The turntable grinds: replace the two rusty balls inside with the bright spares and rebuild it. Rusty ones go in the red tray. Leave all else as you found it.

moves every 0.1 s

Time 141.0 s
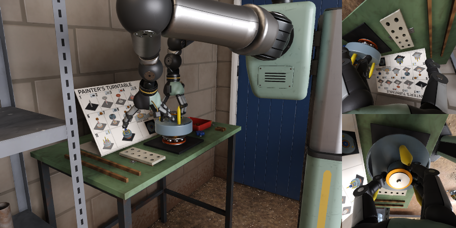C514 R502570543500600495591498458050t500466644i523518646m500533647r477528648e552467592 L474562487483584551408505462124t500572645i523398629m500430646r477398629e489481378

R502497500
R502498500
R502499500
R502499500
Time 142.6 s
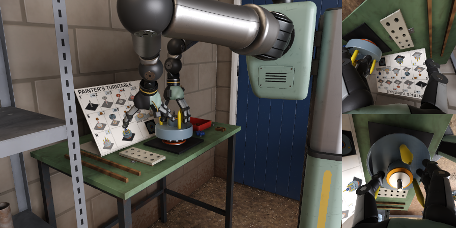C514 R502574543500600494591498458074t500457650i523560651m500549651r477562649e551470593 L474562487483584551408505462124t500572645i523398629m500430646r477398629e489481379

Rm500525496r500534485
Rt500485496i500514492r500514491
Rt500492498i500512491m500504499r500510492
Rt500495498r500508494
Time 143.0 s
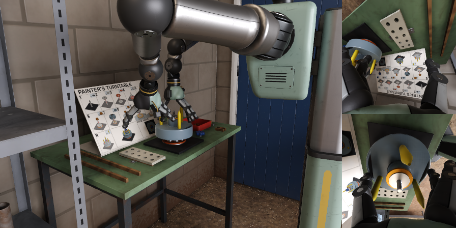C514 R502574543500600494591498458126t500426646i523599633m500574647r477598632e551470593 L474562487483584551408505462124t500572645i523398629m500430646r477398629e489481379

R501493500t500502499i500506495m500497500
R501481500t500507500m500493500
R501469500t500509500m500490500e507480499
R502461500t500510499m500490499e509475498
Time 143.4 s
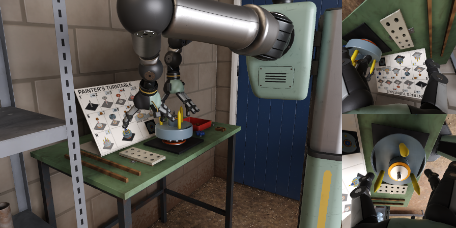C514 R502565543500600494591498458113t500433646i523603629m500564647r477602629e553466593 L474562487483584551408505462124t500572645i523398629m500430646r477398629e489481379

R505463510500497500500t500509499m500490499
R509475526501492500500t500507499m500490499
R514491540501487501500t500506500m500490500
R518504547501484501500t500506500m500489500
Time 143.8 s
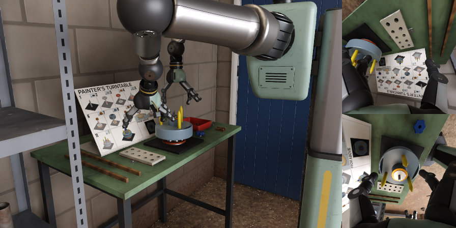C514 R506557555499600496596499472092t500442645i523603629m500552646r477602629e562459597 L474562487483584551408505462124t500572645i523398629m500430646r477398629e489481379

R524516543502483500500t500507500m500489500
R531528531502484500500t500508500m500489500e521510518
R535536518502486501500t500509500m500489500e518515517
R536540509501488501500t500509500m500495500e514520515
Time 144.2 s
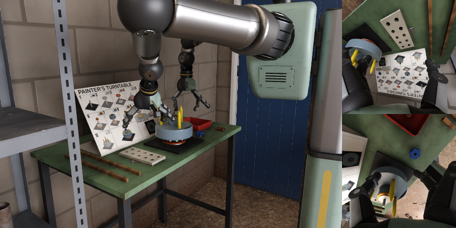C514 R520570567499600498600500495071t500450645i523603629m500539646r477602629e573464606 L474562487483584551408505462124t500572645i523398629m500430646r477398629e489481379

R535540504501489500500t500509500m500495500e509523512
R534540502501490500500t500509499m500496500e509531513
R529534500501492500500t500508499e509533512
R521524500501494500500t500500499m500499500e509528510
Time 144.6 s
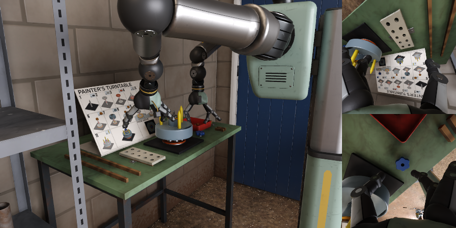C514 R532586568500600499600500508058t500459645i523603629m500535646r477602629e578476612 L474562487483584551408505462124t500572645i523398629m500430646r477398629e489481379

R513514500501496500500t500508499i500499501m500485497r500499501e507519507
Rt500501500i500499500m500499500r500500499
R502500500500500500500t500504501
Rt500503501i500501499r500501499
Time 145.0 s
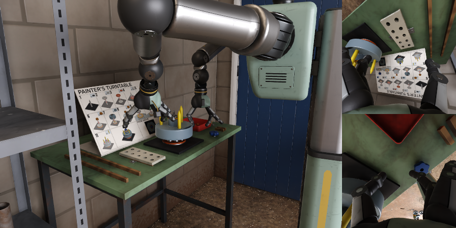C514 R535589568500600500599500511052t500462645i523599632m500532646r477599632e580481614 L474562487483584551408505462124t500572645i523398629m500430646r477398629e489481379

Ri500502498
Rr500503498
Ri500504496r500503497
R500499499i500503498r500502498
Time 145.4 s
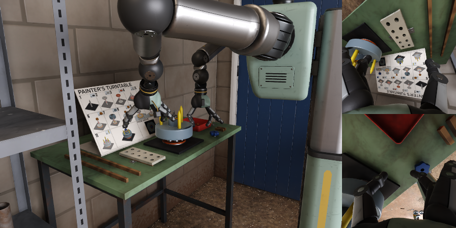C514 R535589568500600500599500511051t500465645i523599632m500533646r477602630e580481614 L474562487483584551408505462124t500572645i523398629m500430646r477398629e489481379

R502499499
R511499499i500504497
R521500498i500502498
R531500497 L502499500
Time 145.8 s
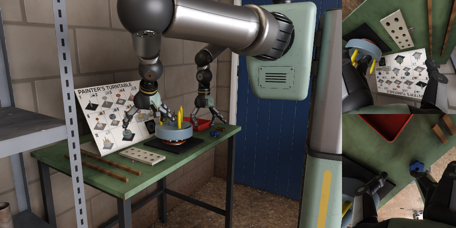C514 R540589567500600500599500511051t500465645i523601630m500533646r477603629e582481615 L474562487483584551408505462124t500572645i523398629m500430646r477398629e489481379

R536499497i500501499
R530499498i500503497
R521499498
R511499499
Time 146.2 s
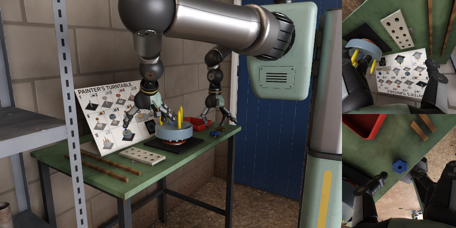C514 R551588566499600500599501510051t500465645i523601631m500534646r477603629e591483618 L475562487483584551408504462124t500572645i523398629m500430646r477398629e489481379

hold
hold
hold
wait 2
R500501500
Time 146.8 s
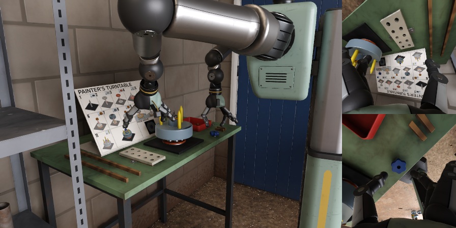C514 R552588566500600500599500510051t500465645i523601631m500534646r477603629e592483618 L474562487483584551408505462124t500572645i523398629m500430646r477398629e489481379

hold
hold
hold
R501508499
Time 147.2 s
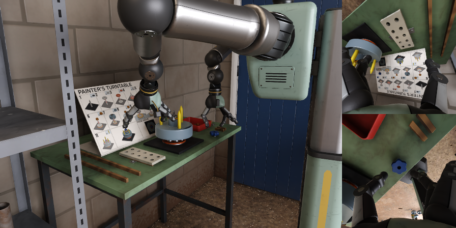C514 R552589566500600500599500511051t500465645i523601631m500534646r477603629e591483618 L474562487483584551408505462124t500572645i523398629m500430646r477398629e489481379

R502516499e498515501
R502520500e499519501
R501520500
R501516500
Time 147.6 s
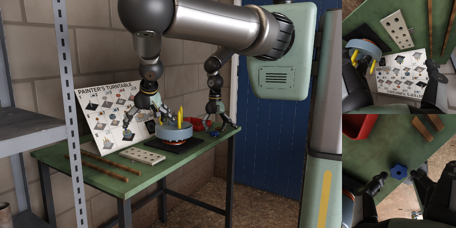C514 R552597566500600500599500510051t500465645i523601631m500534646r477603629e590490618 L474562487483584551408505462124t500572645i523398629m500430646r477398629e489481379

R501511499
R501505499
hold
hold
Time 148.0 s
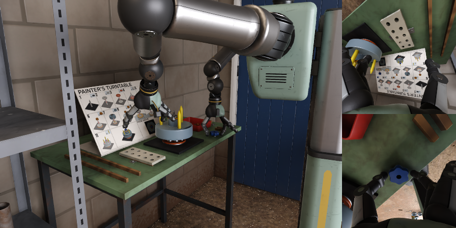C514 R552600566500600500599500510051t500465645i523601631m500534646r477603629e590491618 L474562487483584551408505462124t500572645i523398629m500430646r477398629e489481379

Rt500504500i500502498m500497500
Rt500505500m500495500
Rt500505500
Rt500505500m500495500
Rt500506500m500495500
Rt500506500m500495500
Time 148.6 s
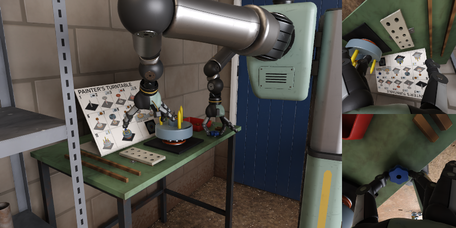C514 R552600566500600500599500510038t500471645i523600631m500527647r477603629e590491618 L474562487483584551408505462124t500572645i523398629m500430646r477398629e489481379

Rt500501500m500499500
Rt500509497i500501499m500485496r500498502
R501500500t500519493i500498501m500471489r500494505
Rt500527489i500495504m500461481
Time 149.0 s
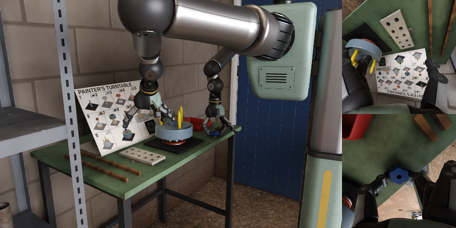C514 R552600566500600500599500510034t500474645i523597634m500525646r477599632e590491618 L474562487483584551408505462124t500572645i523398629m500430646r477398629e489481379

Ri500494504m500462482r500494505
Ri500496503m500461481r500494505
Rt500526490i500498502r500494505
Rr500493505
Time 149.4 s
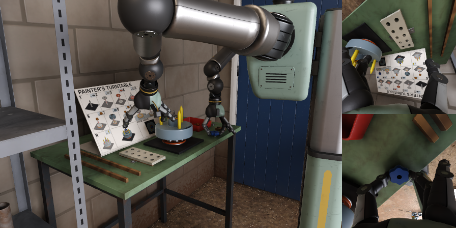C514 R552600566500600500599500510033t500474644i523590640m500525646r477593638e590491618 L474562487483584551408505462124t500572645i523398629m500430646r477398629e489481379

hold
Ri500499501
R501498499
R501496500r500498501
R500494500
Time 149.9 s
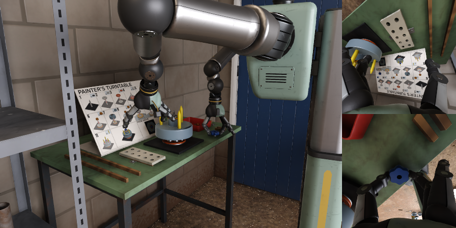C514 R552600566500600500599500510033t500474644i523589640m500525646r477589640e590491618 L474562487483584551408505462124t500572645i523398629m500430646r477398629e489481379

R501492500r500498501
R501493499r500497502
R501496499
hold
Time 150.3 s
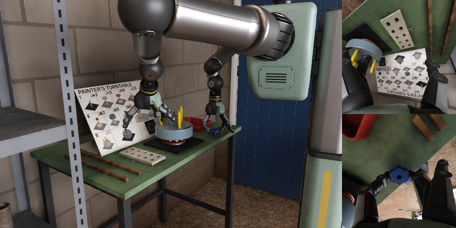C514 R552597566500600500599500510033t500474644i523587641m500525646r477585642e590490618 L474562487483584551408505462124t500572645i523398629m500430646r477398629e489481379

R501499500
Rr500501499
R500493500
R499482499500499500500
R495472497500492500500r500498501
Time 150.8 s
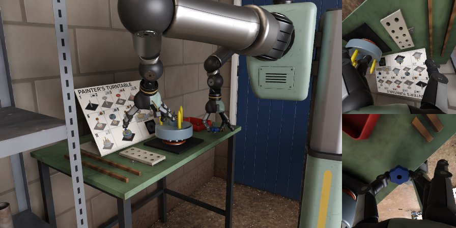C514 R551594566500600500599500511033t500474644i523587641m500525646r477585642e591488618 L474562487483584551408505462124t500572645i523398629m500430646r477398629e489481379

R488466493500483500500
R481464489500476500500e482475493
R478465488500472500500r500498501e479474490
R476466488500470500500e479476489
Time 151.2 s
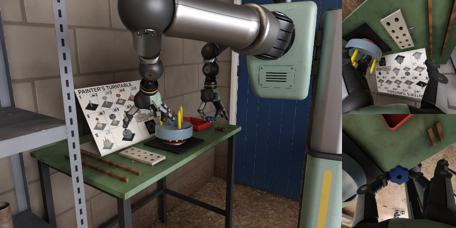C514 R545581563499600500593501538033t500474644i523587641m500525646r477583643e585478615 L474562487483584551408504462124t500572645i523398629m500430646r477398629e489480379

R477467488500469500500e481477488
R477468487500469500500e481476487
R478472488500470500500r500498501e482471484
R478474488499470500500e484469482
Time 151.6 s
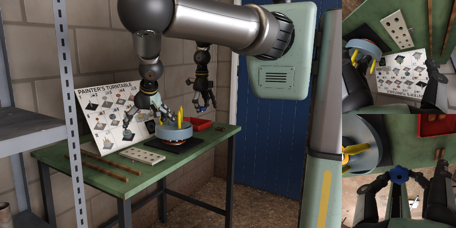C514 R534565557500600500561500579033t500474644i523587641m500525646r477582644e577467610 L474562487483584551408505462124t500572645i523398629m500430646r477398629e489481379

R477476488499470500500
R477479488500470500500
R478483488500470500500
R478486488500470500500
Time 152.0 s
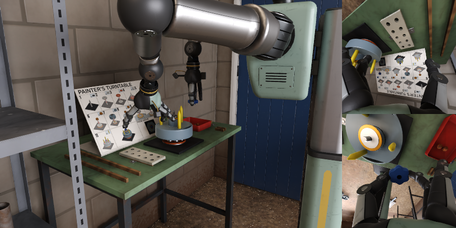C514 R525557553500600500525500597033t500474644i523587641m500525646r477581644e570458602 L474562487483584551408505462124t500572645i523398629m500430646r477398629e489481379

R477488488499470500500
R478491488499470500500
R478494489500470501500e483491482
R478495489500469501500
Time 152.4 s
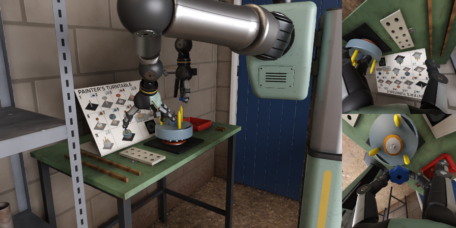C514 R513553547500600500475500597033t500474644i523587641m500525646r477581644e563454595 L474562487483584551408505462124t500572645i523398629m500430646r477398629e489481379

R478494488500469501500
R480496489499472500500
R482500491499476500500
R488508494500483500500
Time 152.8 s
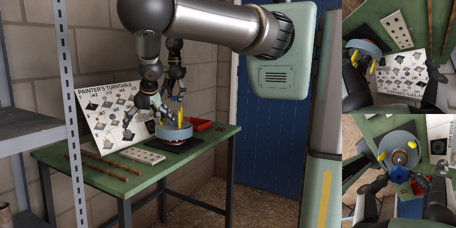C514 R503551542501600499437501578033t500474644i523587641m500525646r477581644e556452588 L474562487483584551408505462124t500572645i523398629m500430646r477398629e489481379

R495516497500491501500
R500518499
R502515501
R502508501500500500500
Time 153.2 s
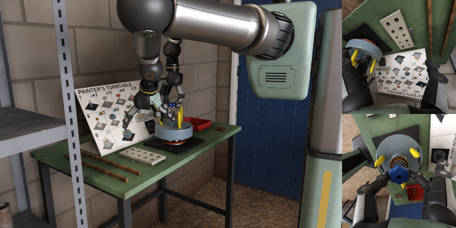C514 R502558541500600499431501572033t500474644i523587641m500525646r477581644e553456587 L474562487483584551408505462124t500572645i523398629m500430646r477398629e489481379

hold
R501500500
hold
hold
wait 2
